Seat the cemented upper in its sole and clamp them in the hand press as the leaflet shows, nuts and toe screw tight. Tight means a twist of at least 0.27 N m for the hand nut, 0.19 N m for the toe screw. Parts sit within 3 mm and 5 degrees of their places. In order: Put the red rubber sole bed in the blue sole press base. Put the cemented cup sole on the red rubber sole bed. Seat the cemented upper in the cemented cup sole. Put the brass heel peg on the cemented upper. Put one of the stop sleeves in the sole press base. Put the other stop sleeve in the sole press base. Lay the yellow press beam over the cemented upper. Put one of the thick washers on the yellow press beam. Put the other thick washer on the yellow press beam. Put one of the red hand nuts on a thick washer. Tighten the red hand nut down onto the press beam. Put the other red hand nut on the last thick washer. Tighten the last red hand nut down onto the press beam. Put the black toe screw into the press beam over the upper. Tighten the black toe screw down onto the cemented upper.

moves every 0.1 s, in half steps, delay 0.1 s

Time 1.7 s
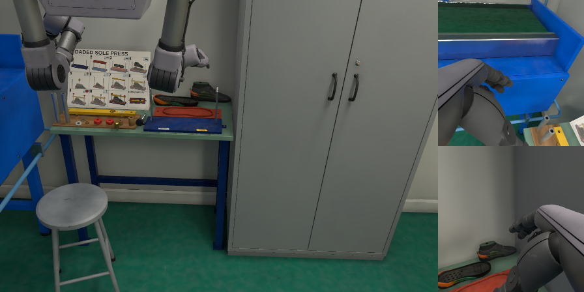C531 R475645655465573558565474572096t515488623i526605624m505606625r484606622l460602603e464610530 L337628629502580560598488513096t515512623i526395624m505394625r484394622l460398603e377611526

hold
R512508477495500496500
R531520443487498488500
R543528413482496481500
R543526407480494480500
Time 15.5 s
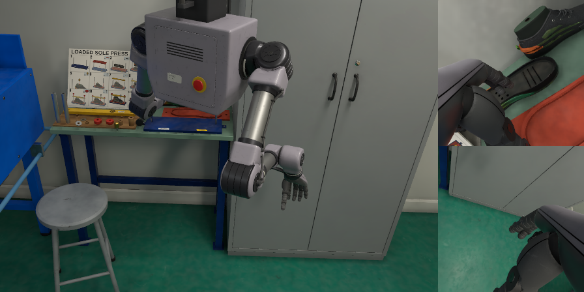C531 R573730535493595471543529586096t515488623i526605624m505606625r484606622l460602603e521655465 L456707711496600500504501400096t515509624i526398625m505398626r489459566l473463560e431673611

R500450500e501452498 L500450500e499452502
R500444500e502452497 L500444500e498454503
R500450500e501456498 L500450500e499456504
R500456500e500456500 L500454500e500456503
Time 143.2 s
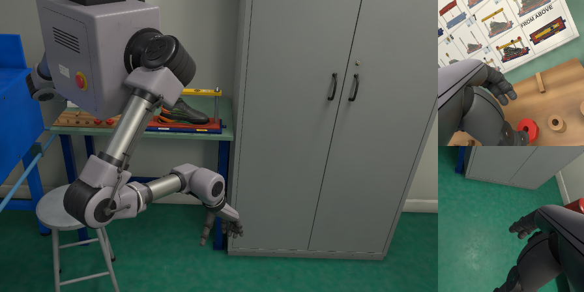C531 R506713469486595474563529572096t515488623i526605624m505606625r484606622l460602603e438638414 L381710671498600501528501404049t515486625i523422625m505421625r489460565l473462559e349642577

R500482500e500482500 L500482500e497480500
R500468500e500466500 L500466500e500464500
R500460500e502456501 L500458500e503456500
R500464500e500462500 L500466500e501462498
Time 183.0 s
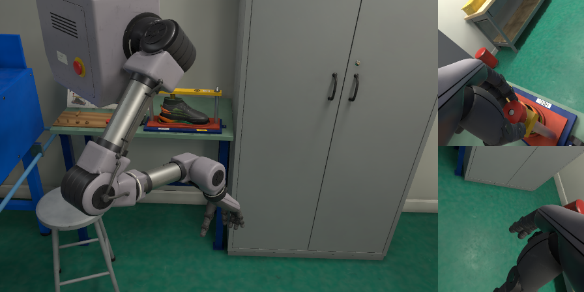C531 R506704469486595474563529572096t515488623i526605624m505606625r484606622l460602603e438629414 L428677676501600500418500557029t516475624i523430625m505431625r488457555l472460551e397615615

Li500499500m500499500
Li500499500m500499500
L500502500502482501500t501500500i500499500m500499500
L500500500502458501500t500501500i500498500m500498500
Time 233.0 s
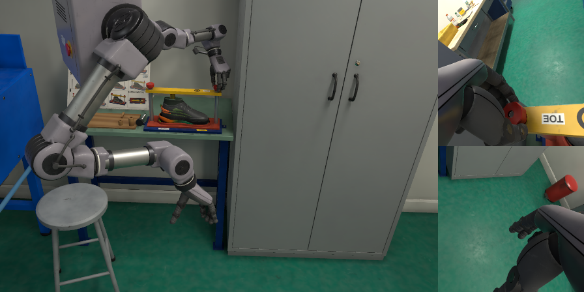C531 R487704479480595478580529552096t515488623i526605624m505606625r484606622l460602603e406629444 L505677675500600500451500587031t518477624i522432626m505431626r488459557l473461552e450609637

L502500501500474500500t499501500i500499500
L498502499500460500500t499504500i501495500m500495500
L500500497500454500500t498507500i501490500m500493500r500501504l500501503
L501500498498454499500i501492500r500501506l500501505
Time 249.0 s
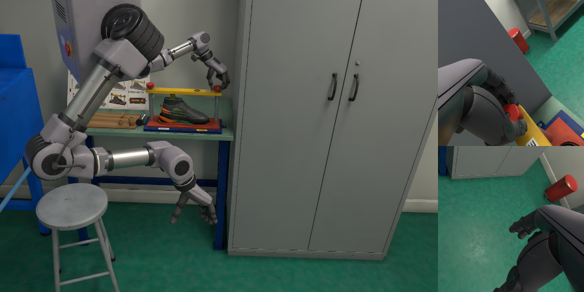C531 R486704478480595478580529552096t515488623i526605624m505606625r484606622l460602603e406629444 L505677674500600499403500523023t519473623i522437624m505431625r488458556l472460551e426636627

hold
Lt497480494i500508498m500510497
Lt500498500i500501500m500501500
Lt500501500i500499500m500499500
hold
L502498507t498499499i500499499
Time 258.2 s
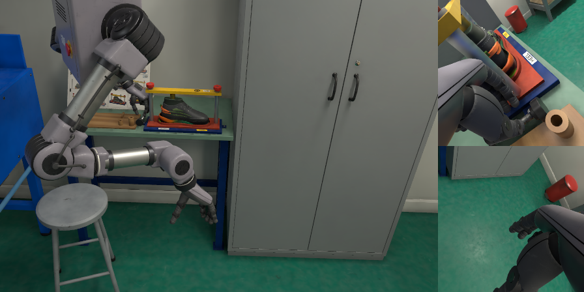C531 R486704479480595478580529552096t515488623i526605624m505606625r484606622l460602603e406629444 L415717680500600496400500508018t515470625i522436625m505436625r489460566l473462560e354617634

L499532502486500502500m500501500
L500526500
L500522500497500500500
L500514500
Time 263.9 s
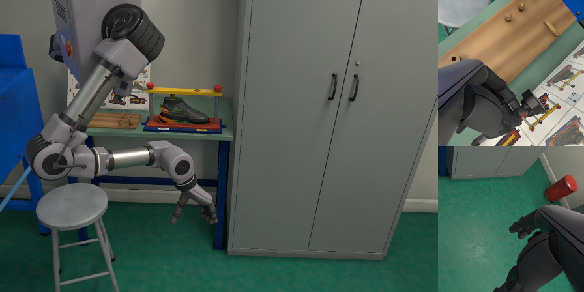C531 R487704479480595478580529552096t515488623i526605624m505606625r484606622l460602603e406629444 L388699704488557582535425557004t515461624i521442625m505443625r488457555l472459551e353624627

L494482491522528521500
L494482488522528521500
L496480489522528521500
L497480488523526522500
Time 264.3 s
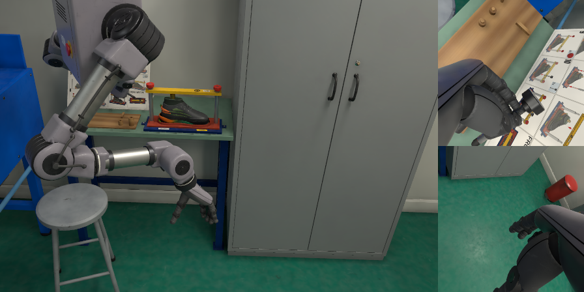C531 R487704479480595478580529552096t515488623i526605624m505606625r484606622l460602603e406629444 L387695702498543590556426537004t515461624i521442625m505443625r488457555l472459551e349626620

L498480486526526522500
L499480484526524522500
L499480482526524522500
L503478480526524522500
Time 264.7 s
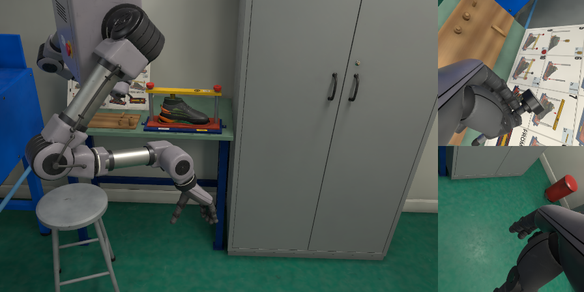C531 R487704479480595478580529552096t515488623i526605624m505606625r484606622l460602603e406629444 L387691700509529595572432514004t515461624i521442625m505443625r488457555l472459551e347629612

L504478478526522522500
L504478478528522523500
L505484476528522523500
L508488473528522523500
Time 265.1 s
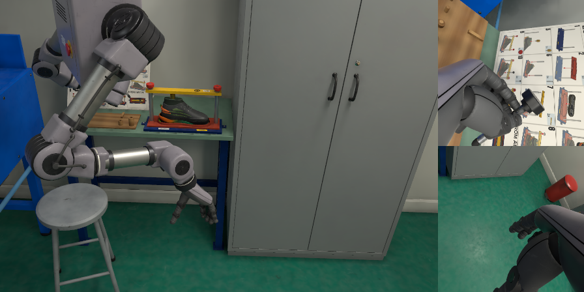C531 R487704479480595478580529552096t515488623i526605624m505606625r484606622l460602603e406629444 L388686695522514597582444490004t515461624i521442625m505443625r488457555l472459551e345631604

L513492470526522522500
L517496468523524522500
L519500464523524522500
L521506463523524522500
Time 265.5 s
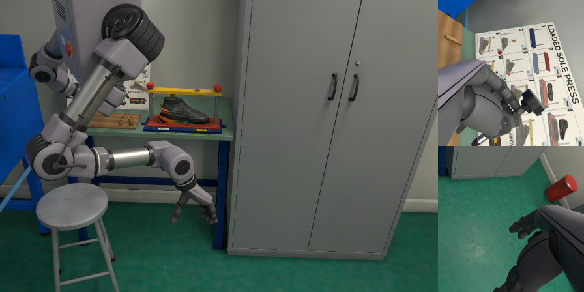C531 R487704479480595478580529552096t515488623i526605624m505606625r484606622l460602603e406629444 L391683689536501593587462467004t515461624i521442625m505443625r488457555l472459551e345633597

L522512461523524522500
L522514461520524523500
L523518460517524520500
L523522460513524520500
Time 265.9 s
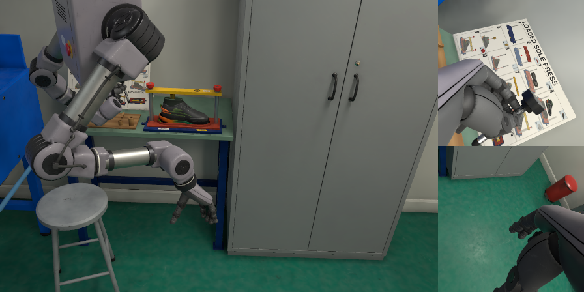C531 R487704479480595478580529552096t515488623i526605624m505606625r484606622l460602603e406629444 L395685682549495587585480451004t515461624i521442625m505443625r488457555l472459551e346636592

L523528460511522518500
L523530460510522517500
L525532461508522516500
L521530463506520515500
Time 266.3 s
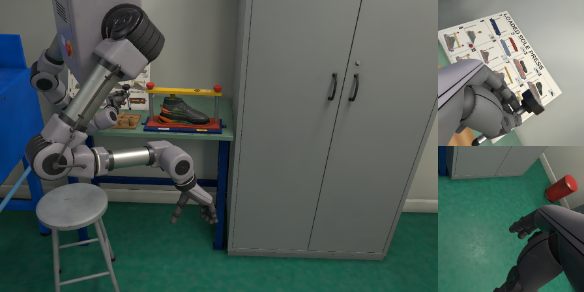C531 R487704479480595478580529552096t515488623i526605624m505606625r484606622l460602603e406629444 L401691672564495576576498436004t515461624i521442625m505443625r488457555l472459551e348638589

L512520477506514509500
hold
hold
hold
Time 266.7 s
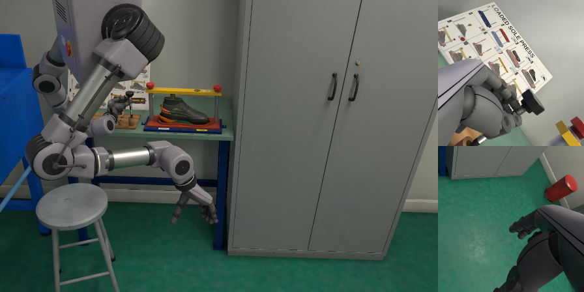C531 R487704479480595478580529552096t515488623i526605624m505606625r484606622l460602603e406629444 L404695667572497569569506428004t515461624i521442625m505443625r488457555l472459551e350639588

hold
hold
L500498503
L500496503
hold
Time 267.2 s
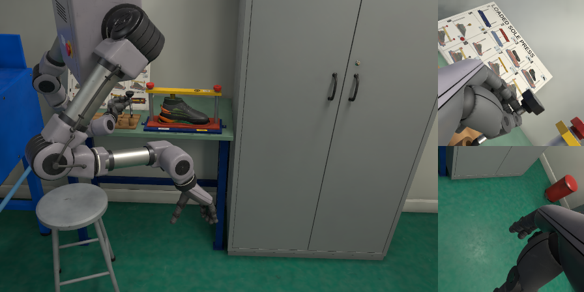C531 R487704479480595478580529552096t515488623i526605624m505606625r484606622l460602603e406629444 L404695667572497569569506428004t515461624i521442625m505443625r488457555l472459551e350639588

Lt507466482i498523489
hold
hold
L497502500
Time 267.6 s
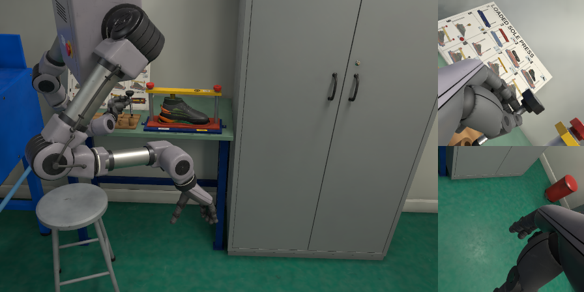C531 R487704479480595478580529552096t515488623i526605624m505606625r484606622l460602603e406629444 L404695667572497569569506428004t516462624i521442625m505443625r488457555l472459551e350639588

L497504500499498502500
L497506500
L500508500500500503500
L500514500t504465481m500517491
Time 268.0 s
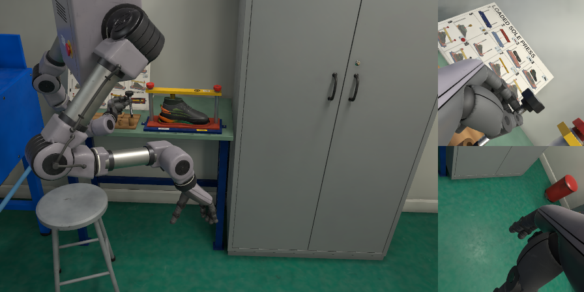C531 R487704479480595478580529552096t515488623i526605624m505606625r484606622l460602603e406629444 L404695667571498570570506429004t517462624i521442625m505444625r488457555l472459551e350639588

L500518500
L498524499
L498534499
L500536497t502470482i499517492m500515491
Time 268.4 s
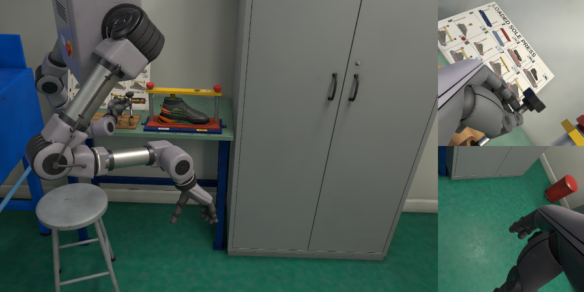C531 R487704479480595478580529552096t515488623i526605624m505606625r484606622l460602603e406629444 L404698668572498570570507429000t518456622i521446624m505446624r488457555l472459551e353641588

L502530501t504473484m500507496
L499526502t499508504i500498501m500493505r500503511l501503509
L501522498t499505504i500502501m500495505
Li500503500
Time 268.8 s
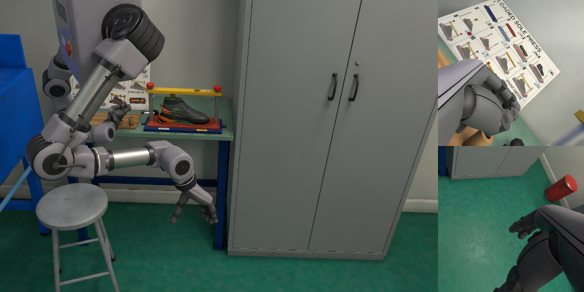C531 R487704479480595478580529552096t515488623i526605624m505606625r484606622l460602603e406629444 L404705667572498570570507428000t516452621i521444625m505453621r488458557l472460552e358644589

L500504500i499506499l500500502
L499500502499500502500t500490496i499507497m500503498r500500499l500500499
Lt500496499i500503499m500501500r500500497l500500497
L500500500t500497499
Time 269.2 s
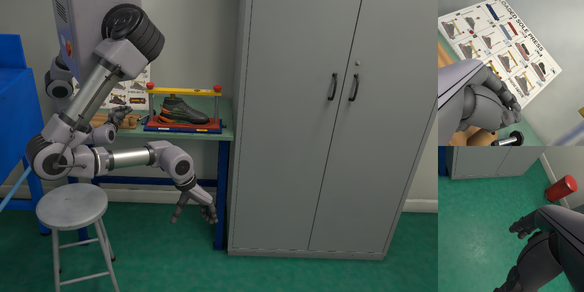C531 R487704479480595478580529552096t515488623i526605624m505606625r484606622l460602603e406629444 L404707667572498570570507428000t516456624i521446626m505450624r489460566l473462559e359645589

Lr500500497l500500497
Lr500500497
Lr500499498l500499498
hold
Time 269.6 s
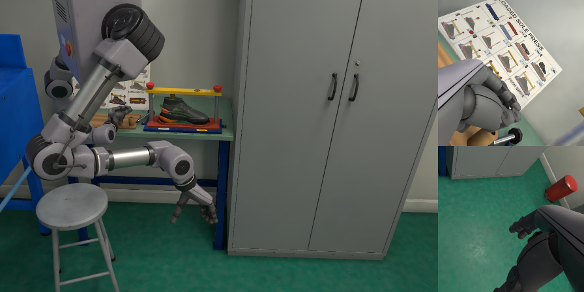C531 R487704479480595478580529552096t515488623i526605624m505606625r484606622l460602603e406629444 L404707667572499570570507428000t516456624i521445626m505451625r489460562l473462556e359645589

L468488509503506500500t499502500i500499500m500496501l500499500
L427472520504516501500t499514501i501489500m500485501r500500502l500500502
L394456530504524501500t500522501i502482501m500477502r500501504l500501504
L392450534502528501500t500526500i502480500m500476500r500501505l500501504
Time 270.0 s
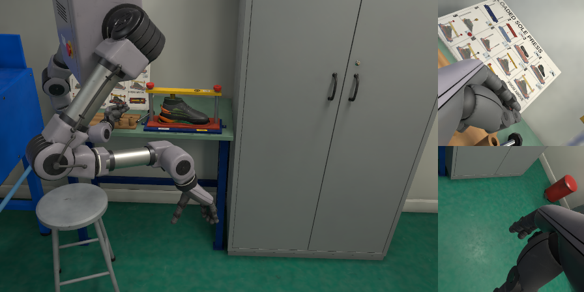C531 R487704478480595478580529552096t515488623i526605624m505606625r484606622l460602603e406629444 L398704669575498566566508425000t515459624i521443626m505446625r489459561l473461555e354641592

L402444534500532500500i501486499r500500503
L405436536496534499500t499510499m500492499
L432450527494526501500
L470478510497512500500i500499500
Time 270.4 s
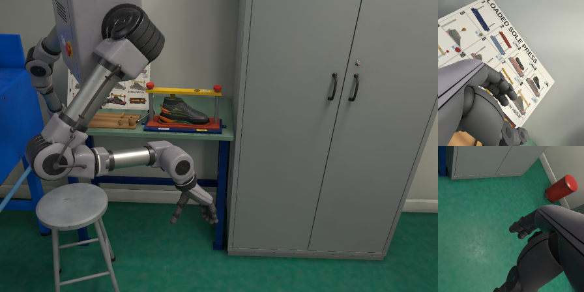C531 R487704479480595478580529552096t515488623i526605624m505606625r484606622l460602603e407629444 L377692675588498548548508413046t515483624i523423625m505423625r489460566l473462559e339626602

hold
hold
hold
L499500502
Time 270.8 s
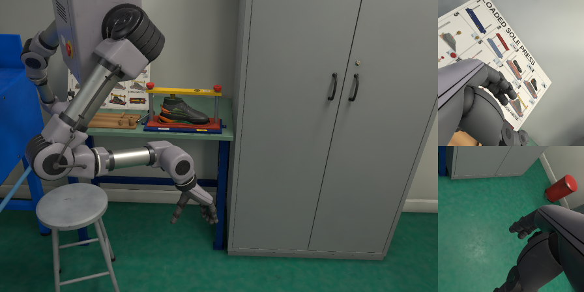C531 R487704478480595478580529552096t515488623i526605624m505606625r484606622l460602603e406629444 L373690676590499543543506410048t515485624i523422625m505422625r489460566l473462559e337623605

hold
L500502500
L499502502
hold
hold
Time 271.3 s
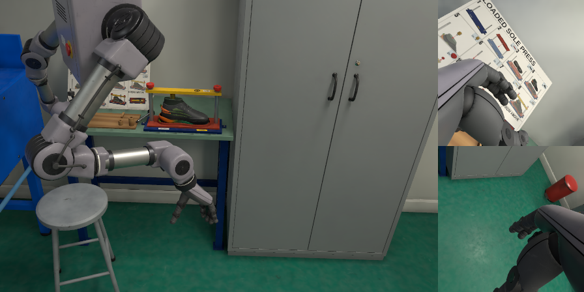C531 R487704479480595478580529552096t515488623i526605624m505606625r484606622l460602603e406629444 L373690676590499543543507410048t515485624i523422625m505422625r489460566l473462559e337623605

hold
B506501496
B520502489
B535504481
B542504477
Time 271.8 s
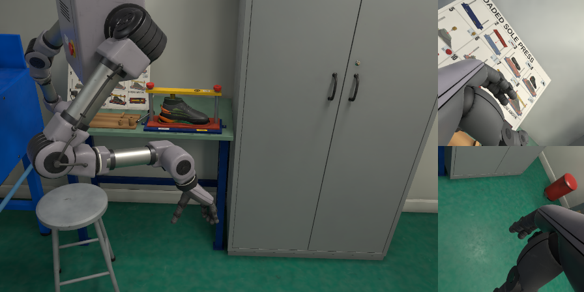C531 R487704479479595478581529551096t515488623i526605624m505606625r484606622l460602603e408629446 L376690678591499542542506410048t515485624i523422625m505422625r489460566l473462559e341623608

B537504479
B522503487
hold
hold
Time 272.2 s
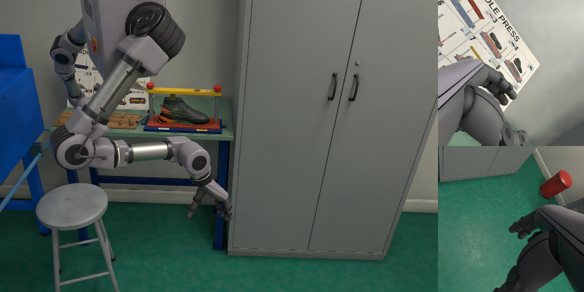C531 R499704485478596480584529547096t515488623i526605624m505606625r484606622l460602603e415629455 L399690690593498537537507407048t515485624i523422625m505422625r489460566l473462559e357623620

hold
hold
hold
hold
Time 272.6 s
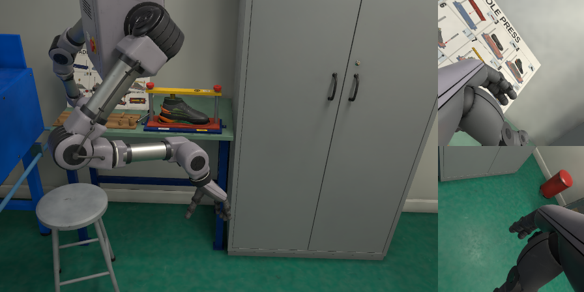C531 R497704484478595480584529547096t515488623i526605624m505606625r484606622l460602603e415629455 L398690689593499537537507407048t515485624i523422625m505422625r489460566l473462559e357623620

hold
hold
L498484519499494484500
L496468535496490469500
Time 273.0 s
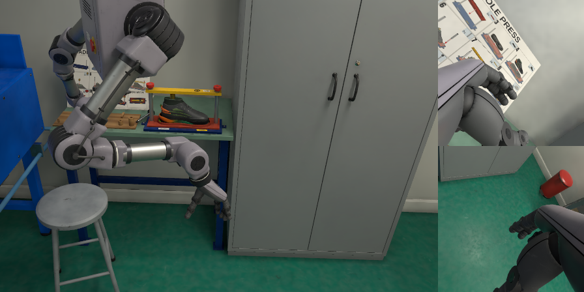C531 R497704484478595480584529547096t515488623i526605624m505606625r484606622l460602603e415629455 L398690689593498537537506407048t515485624i523422625m505422625r489460566l473462559e357623620

L496458545496488462500
L495460544496488462500
L491462541497486460500
L491462538499488459500
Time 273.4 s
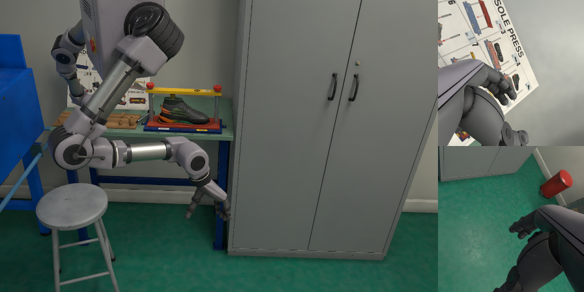C531 R497704484478595480584529547096t515488623i526605624m505606625r484606622l460602603e415629455 L396681698586476545545493411048t515485624i523422625m505422625r489460566l473462559e359623623

L491460536500488460500
L488460536502488461500
L488462536502490461500
L489464534502490461500
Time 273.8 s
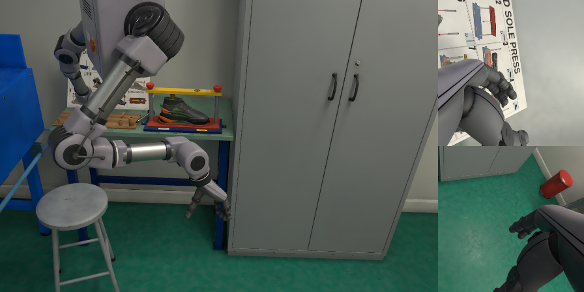C531 R497704484478595480584529547096t515488623i526605624m505606625r484606622l460602603e415629455 L393672706572453551548480415048t515485624i523422625m505422625r489460566l473462559e360624625

L489464532503490460500
L487464530503490460500
L487466528503490460500
L485470526505490461500
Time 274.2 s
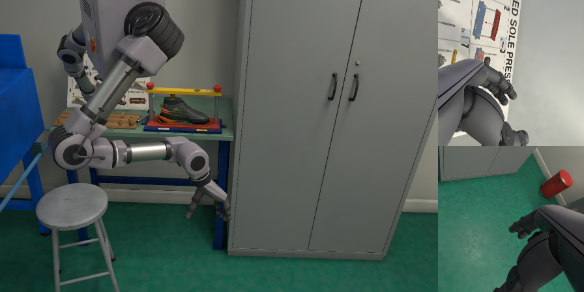C531 R497704484478595480584529547096t515488623i526605624m505606625r484606622l460602603e415629455 L390664713552435554546468417048t515485624i523422625m505422625r489460566l473462559e362624627

L483474522506490459500
L483476520507492460500
L483476520507492460500
L480476520510492460500
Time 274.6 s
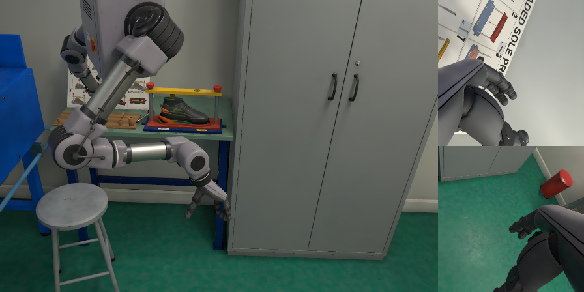C531 R497704484478595480584529547096t515488623i526605624m505606625r484606622l460602603e415629455 L386658717532422554542460418048t515485624i523422625m505422625r489460566l473462559e364625629

L481478518509492462500
L482478517509492462500
L482478517507490460500
L481478518509490459500
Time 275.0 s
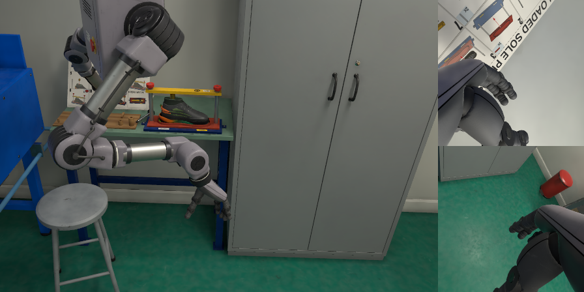C531 R497704484478595480584529547096t515488623i526605624m505606625r484606622l460602603e415629455 L381653721502413549534454418048t515485624i523422625m505422625r489460566l473462559e367626631

L484482515510490460500
L483486512512490461500
L486492509511490463500
L485496506512490461500
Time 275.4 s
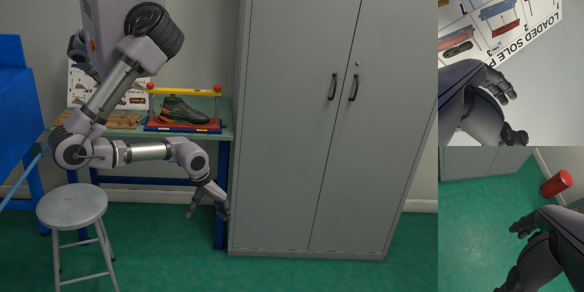C531 R497704484478595480584529547096t515488623i526605624m505606625r484606622l460602603e415629455 L376649724474413542526452416048t515485624i523422625m505422625r489460566l473462559e369625634

L486500505512490464500
L487504500515488464500
L489506502515488464500
L487506500513488462500
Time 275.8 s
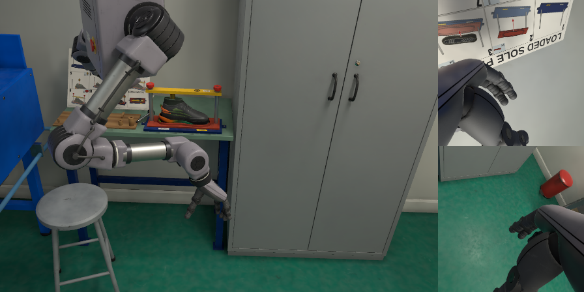C531 R497704484478595480584529547096t515488623i526605624m505606625r484606622l460602603e415629455 L372650724449419531521454414048t515485624i523422625m505422625r489460566l473462559e372626636

L486504502513490462500
L487504500513488462500
L489504502515488464500
L490506500515488464500
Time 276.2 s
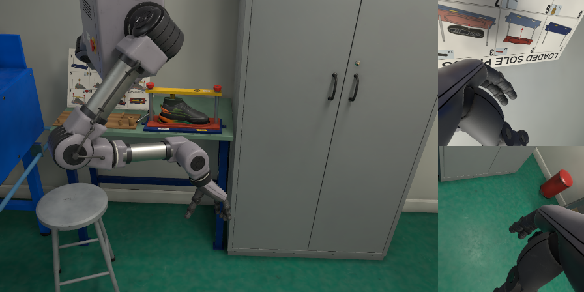C531 R497704484478595480584529547096t515488623i526605624m505606625r484606622l460602603e415629455 L369651724428433519516458411048t515485624i523422625m505422625r489460566l473462559e375627638

L493510500514488465500
L497514498514486465500
L502518494515484466500
L505520494517484465500
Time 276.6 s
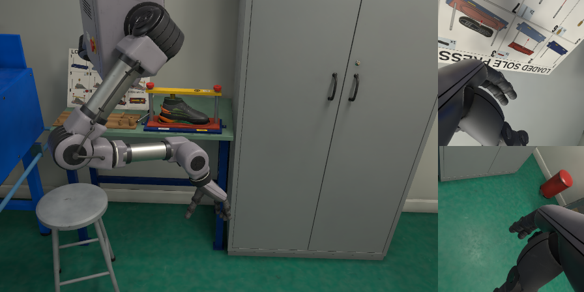C531 R497704484478595480584529547096t515488623i526605624m505606625r484606622l460602603e415629455 L367654723412452505515464408048t515485624i523422625m505422625r489460566l473462559e377626641

L509524492515482466500
L512526491515482466500
L513530490515482466500
L510530490517482468500
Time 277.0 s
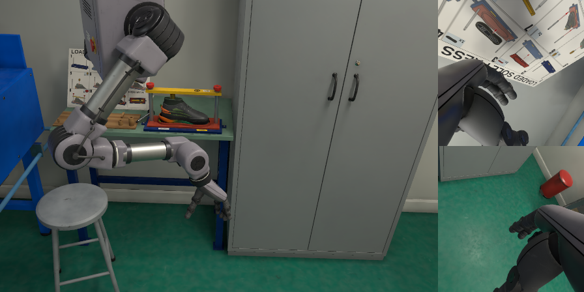C531 R498704484478595480584529547096t515488623i526605624m505606625r484606622l460602603e415629455 L368660720404474489519470406048t515485624i523422625m505422625r489460566l473462559e381627643

L510530490517480468500
L513528490517482468500
L516530489517480468500
L518530489516480469500
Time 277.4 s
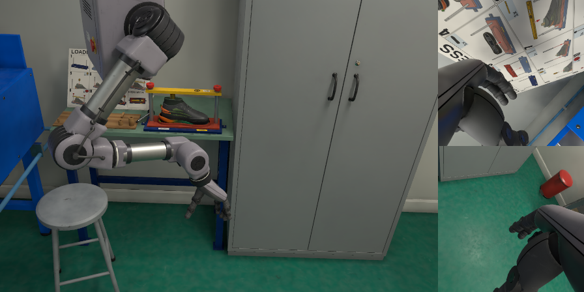C531 R497704484478595480584529547096t515488623i526605624m505606625r484606622l460602603e415629455 L370667718403499475525477406048t515485624i523422625m505422625r489460566l473462559e385628645

L526534489516478469500
L528536489517478470500
L532540487517476470500
L537540488517476470500
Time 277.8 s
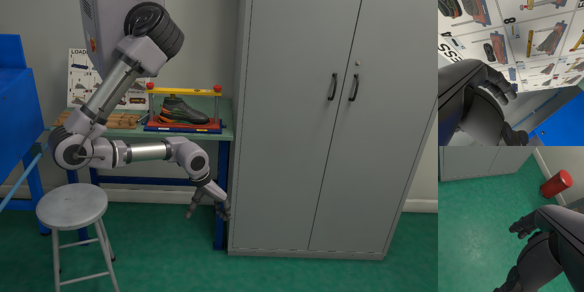C531 R497704484478595480584529547096t515488623i526605624m505606625r484606622l460602603e415629455 L376675715411523461535482408048t515485624i523422625m505422625r489460566l473462559e389629646

L538540489516474472500
L538540489518474473500
L542542487518474473500
L544542485518474473500
